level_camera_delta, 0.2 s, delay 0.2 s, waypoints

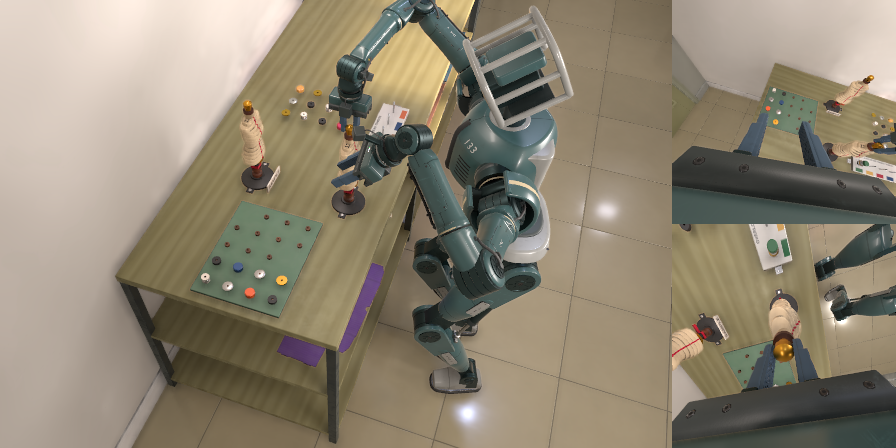R 37 1262 1358, 0 100 0, 92 0 -39, 26. L 9 1054 988, -71 68 18, 25 0 97, 44. Base. Camera 1585, 0 78 62, 100 0 0

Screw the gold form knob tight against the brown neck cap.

R499500500500497500510 L499500500 B500500500
